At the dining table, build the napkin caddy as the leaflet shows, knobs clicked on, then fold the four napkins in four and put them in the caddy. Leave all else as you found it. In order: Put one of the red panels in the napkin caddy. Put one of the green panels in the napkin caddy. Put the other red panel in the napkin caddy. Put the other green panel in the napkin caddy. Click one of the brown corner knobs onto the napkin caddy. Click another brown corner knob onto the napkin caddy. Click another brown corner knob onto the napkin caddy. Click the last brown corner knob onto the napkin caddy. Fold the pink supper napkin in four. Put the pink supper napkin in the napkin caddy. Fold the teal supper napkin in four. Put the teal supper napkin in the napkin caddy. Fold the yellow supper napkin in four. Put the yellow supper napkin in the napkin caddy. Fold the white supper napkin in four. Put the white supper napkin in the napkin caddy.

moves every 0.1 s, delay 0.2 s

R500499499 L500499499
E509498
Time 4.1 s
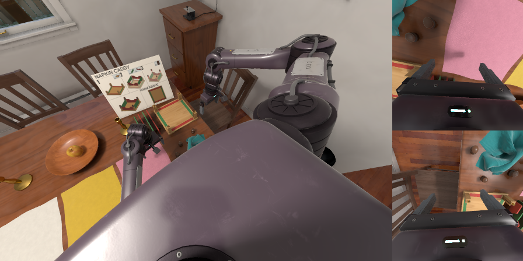C562 R522655371500600500426500432110e581557337 L444674312500600500426500432110e454619222 E457562

R500499498 E531494
E563488
E596482
E622477
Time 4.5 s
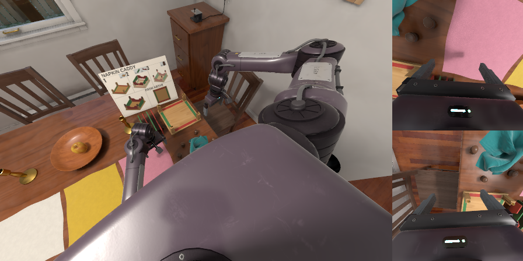C561 R537655367500600500419500441110e592557327 L453675318500600500419500441110e453619227 E464561

E637474
E640473
E631475
E609479
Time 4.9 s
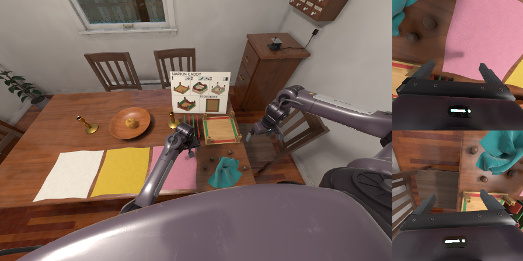C555 R602657326500600500400500493110e628559263 L505676330500600500400500493110e457621253 E496555

E578486
hold
hold
hold
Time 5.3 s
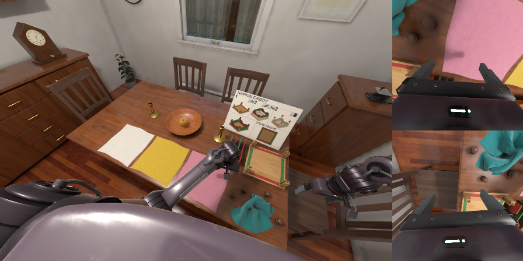C550 R631658279500600500405500532110e630561211 L542678320500600500405500532110e468623267 E519550

hold
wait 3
L499499500
L501496505503501498500
L506489516509504496500
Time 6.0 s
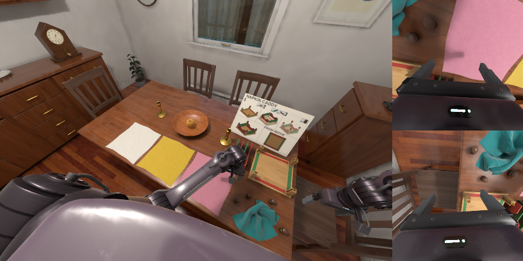C550 R632658276500600500406500535110e629561208 L544678319500600500406500534110e469623268 E520550

L511480527515507494500
L517470535519510491500
L522462537523514489500e485492536
L526455532525518488500e480487543
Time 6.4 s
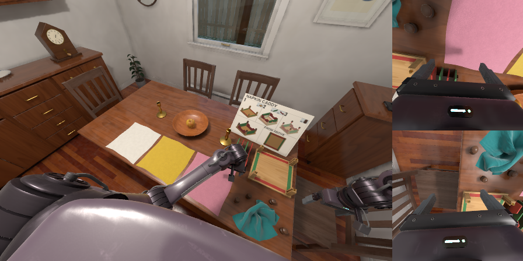C550 R632658276500600500406500535110e629561208 L548672328507598516409500542110e465622275 E520550

L526454521524522487500e476483545
L523458507521527488500e472478546
L514468492517530492500e470472545
L501481480512530496500e468467542
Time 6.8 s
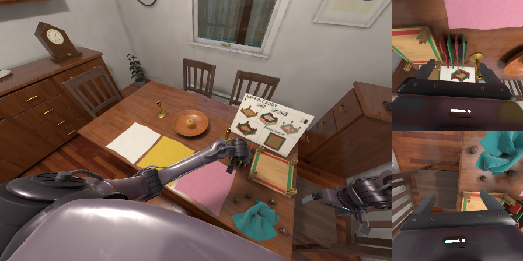C550 R632658276500600500406500534110e629561208 L560652340534583543425496566110e454615295 E520550

L486495472506529500500e466464537
L471507467501528504500e466462532
L458515466496524507500e467462525
L449519469493519510500e469464519
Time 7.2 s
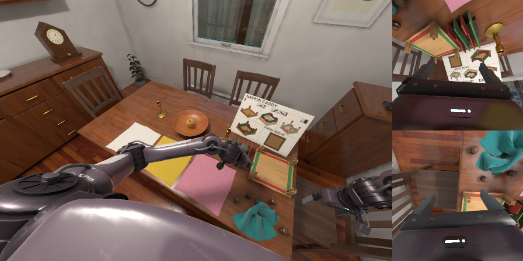C550 R632658276500600500406500535110e629561208 L559646330556575535461486591110e438599311 E520550

L445518472491515511500e473467513
L447516476491511511500e477472508
L455512481492507510500e483477505
L466508486494504508500e489484503
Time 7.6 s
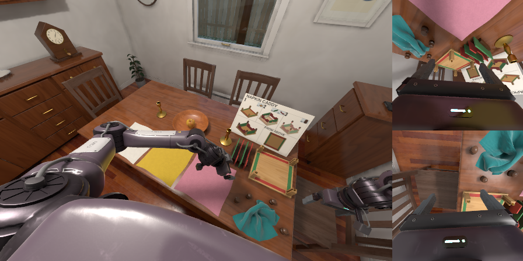C550 R632658276500600500406500534110e630560208 L537654317550586512489493599110e425584317 E520550

L480504491496502505500e494492502
L491501496498501502500e499497501
hold
hold
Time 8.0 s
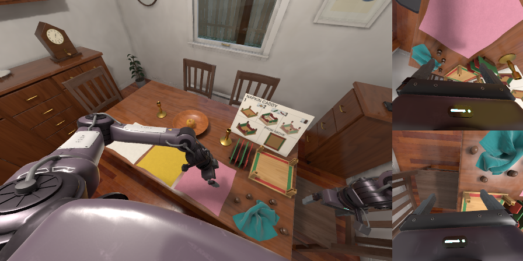C550 R632658276500600500406500534110e630561208 L525657312542591503495500600110e422580318 E520550

hold
hold
hold
L498499499
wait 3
B506502503
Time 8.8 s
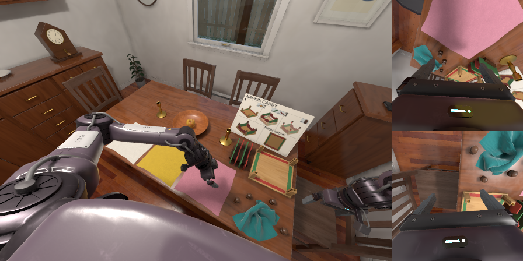C550 R632658276500600500406500535110e630561208 L524657312542591502495500600110e421580318 E520550

B517505509
B528509515
B535511519
B538512520
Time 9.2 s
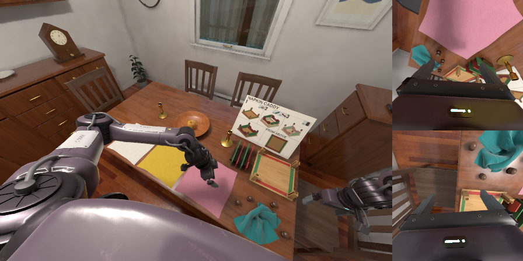C550 R632658278500600500406500535110e630561211 L524657314542591503495499600110e421580321 E520550

B535511519
B527509515
B515505508
hold
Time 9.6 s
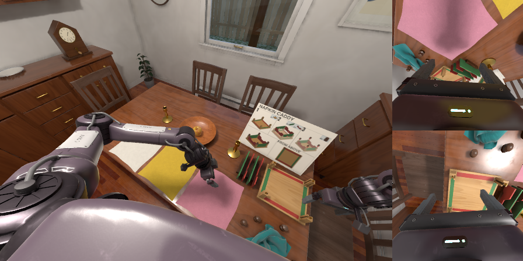C550 R632658275500600499406500534110e630560205 L524658311542591502495501600110e421580315 E520550

hold
hold
hold
hold
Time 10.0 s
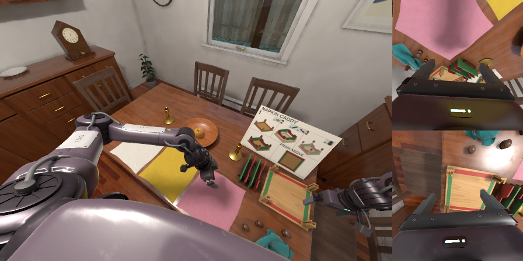C550 R632658276500600500406500535110e630560208 L524657312542591503495500600110e421580319 E520550

hold
hold
hold
hold
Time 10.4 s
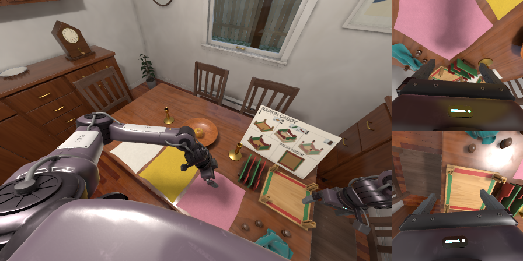C550 R632658276500600500406500534110e630561207 L524657312542591502495500600110e421580317 E520550

hold
hold
hold
L499499500
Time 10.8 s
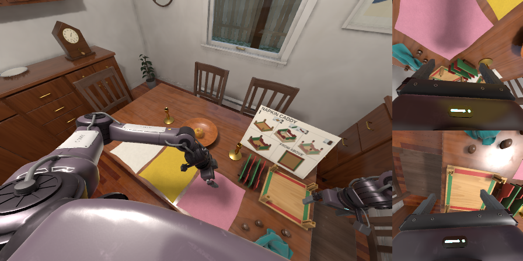C550 R632658276500600500406500535110e630561208 L524657312542591502495500600110e421580318 E520550

hold
Re500504502 Le501502501
hold
Re500504501 Le501503501
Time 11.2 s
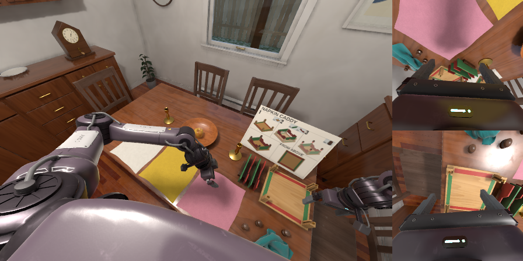C550 R632658276500600500406500534110e630561208 L525657312542591502495500600110e421580318 E520550

hold
Re500505501 Le501504502
R499498500
Re500507501 Le501504502
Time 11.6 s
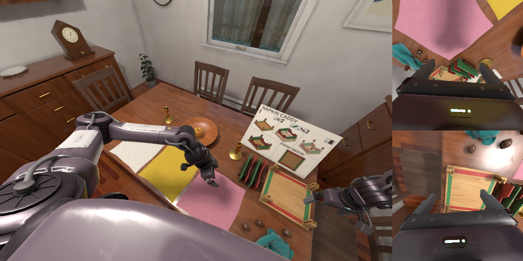C550 R632656276500600500406500535110e630560207 L525655312542591502495500600110e421579318 E520550

hold
Re500507501 Le501505501
Re500507501 Le501506502
hold
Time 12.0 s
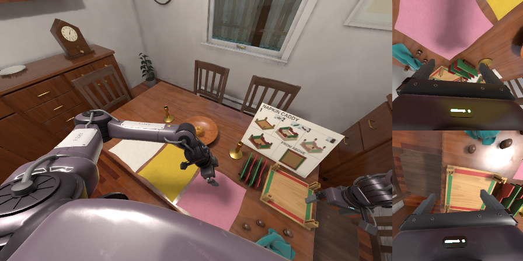C550 R632653276500600500406500535110e630559207 L525652312542591502495500600110e421578319 E520550

Re500508501 Le501505502
Re500509501 Le501506502
Re500509501 Le501506502
Re500508501 Le501505502
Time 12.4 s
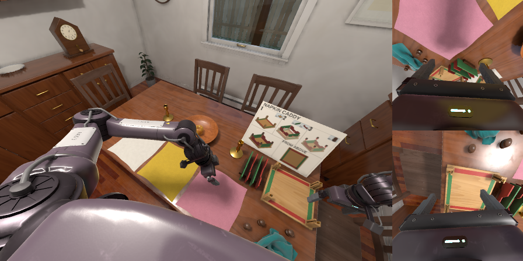C550 R632649276500600500406500534110e630558206 L524648312542591502495500600110e421576319 E520550

Re500509501 Le501506502
Re500509501 Le502506502
Re500508501 Le502506502
Re500508501 Le502506502
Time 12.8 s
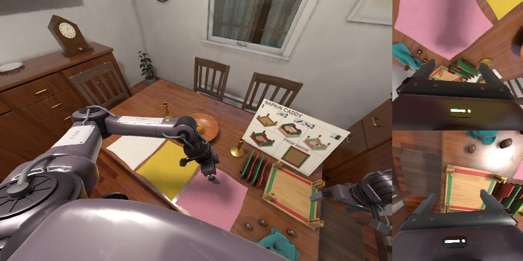C550 R632645276500600500406500535110e630557205 L524644312542591502495500600110e422575320 E520550

Re500509502 Le502505502
Re500509502 Le502505503
Re500509502 Le502506502
Re500507502 Le501506502
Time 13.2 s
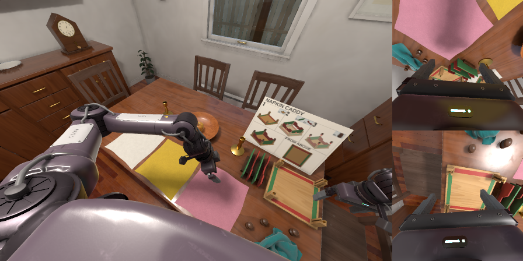C550 R632641276500600500406500535110e630556205 L525639312542591502495500600110e422573321 E520550

Re501504502 Le502505502
Re501503502 Le502506502
Re501501503 Le502505502
Re501501503 Le502505502
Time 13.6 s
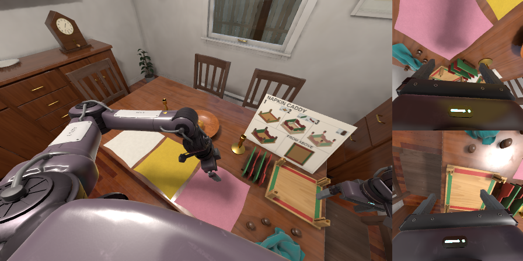C550 R632636276500600500406500534110e630554205 L525635312542591502495500600110e422571321 E520550

Re500501503 Le501505502
hold
Re500500503 Le501505501
Re500500503 Le502506501
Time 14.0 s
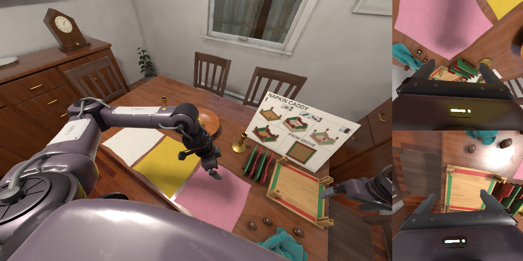C550 R632633276500600500406500535110e630551204 L525631312542591502495500600110e422569322 E520550

Re500501503 Le502505502
hold
Re500500503 Le501503501
Re500499503 Le501504501
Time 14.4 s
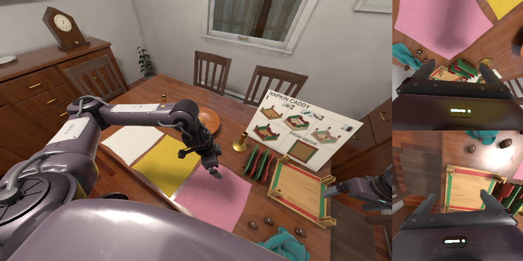C550 R632629276500600500406500535110e630548204 L525628312542591502495500600110e423568323 E520550

hold
Re500499503 Le501503501
hold
Re500500503 Le501502501
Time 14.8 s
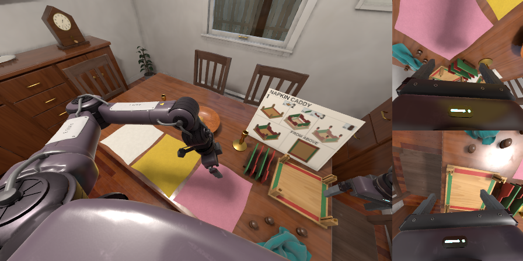C550 R632627276500600500406500535110e630546204 L525626312542591502495500600110e423567323 E520550

hold
hold
hold
hold
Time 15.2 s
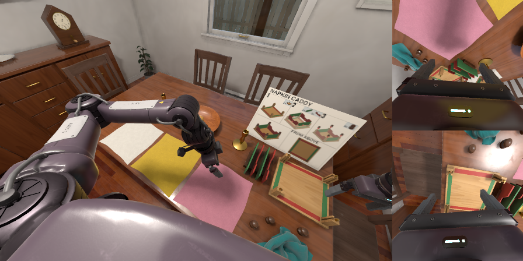C550 R632626276500600500406500535110e630545204 L525625312542591502495500600110e423566323 E520550

hold
E495500
E476500
E445502
E411503
E385504
E371505
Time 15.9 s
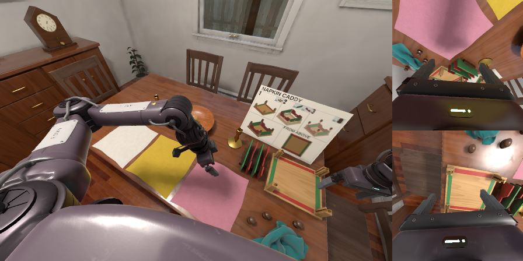C550 R625626294500600500402500521110e632545222 L513625315541591508481500598110e411566311 E512550

L499500499 E371505
E386505
E413503
E449502
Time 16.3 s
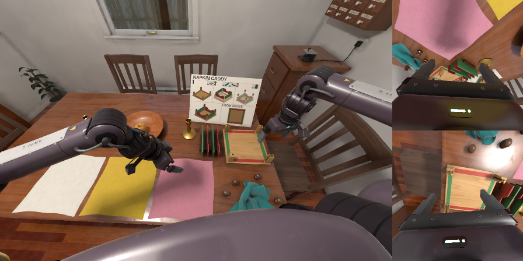C552 R574626349500600500406500467110e618545292 L468625309531591528433500574110e383566253 E481551

hold
hold
hold
hold
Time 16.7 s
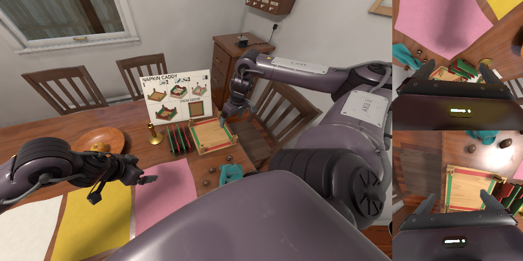C552 R545626363500600500416500446110e601545317 L451625299524591535417500556110e381566225 E467552

hold
hold
R494501498500501500495
R486502498500502500481
R474504499500503500500
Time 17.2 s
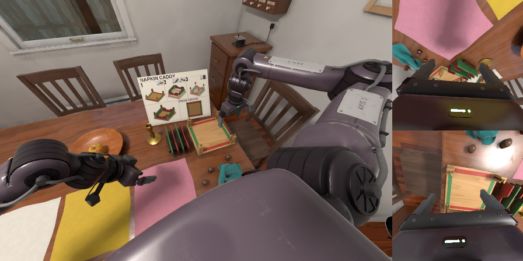C552 R543626363500600500416500446110e600544318 L451625299524591535417500556110e381566224 E467552

R463506499500504500464
R457507498500504500500e466484523
R455507497501505500460e462486522
R455506498501505500472e460491521
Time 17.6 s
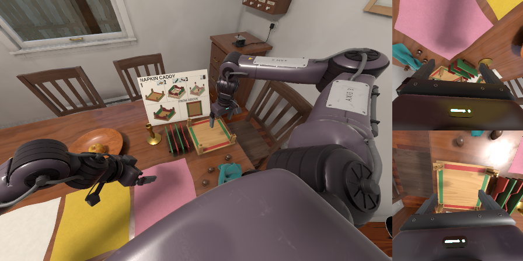C552 R529629363500600499413500451086e589539326 L451625299523591535417500556110e381565224 E467552

R454507497500505501470e460495519
R454508497500505501500e458497517
R454508498500505500480e456500515
R455508498501505500500e454503513
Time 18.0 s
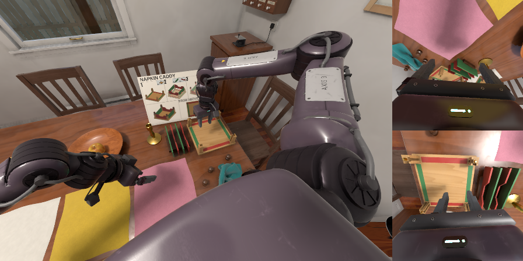C552 R509632362500600500409500458042e572535335 L451624299524591535417500556110e381565224 E467552

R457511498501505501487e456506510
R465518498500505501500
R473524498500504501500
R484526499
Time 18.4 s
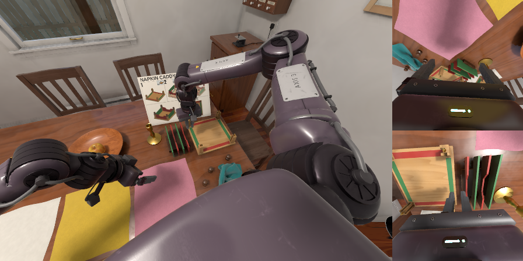C552 R490638362500600500406500465015e554538339 L451624299524591535417500556110e382565224 E467552

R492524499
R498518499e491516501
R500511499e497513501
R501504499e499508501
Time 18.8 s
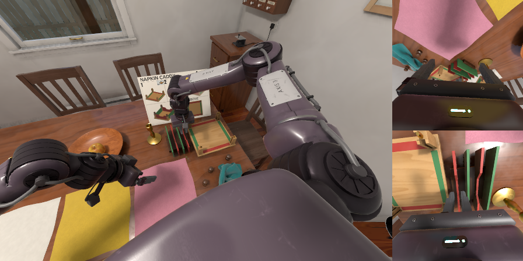C552 R485648362500600500406500467015e548544340 L451624298524591535417500556110e382565224 E467552

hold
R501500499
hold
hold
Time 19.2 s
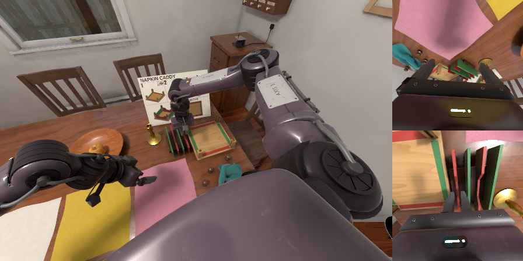C552 R485651362500600500406500467015e548547340 L451625298524591535417500556110e382566224 E467552

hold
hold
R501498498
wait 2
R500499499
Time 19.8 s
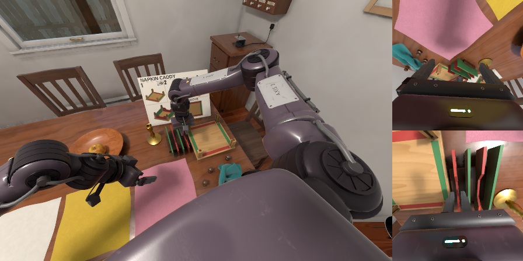C552 R485651361500600500406500467015e548547340 L451625298524591535417500556110e382566224 E467552

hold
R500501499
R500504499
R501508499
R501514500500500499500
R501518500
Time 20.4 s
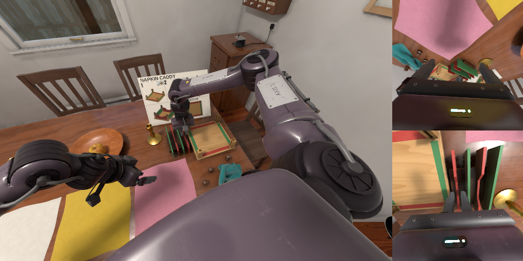C552 R485652361500600500406500467015e548548340 L451625299524591535417500556110e382566224 E467552

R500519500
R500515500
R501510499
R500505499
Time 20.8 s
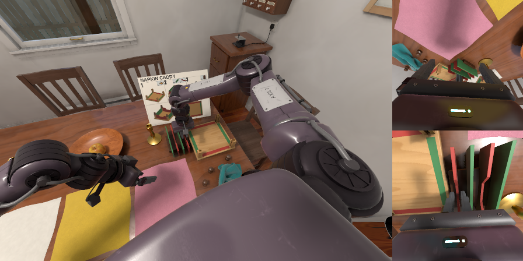C552 R485660362501600500406501467015e545553340 L451625299524591535417500556110e382566224 E467552

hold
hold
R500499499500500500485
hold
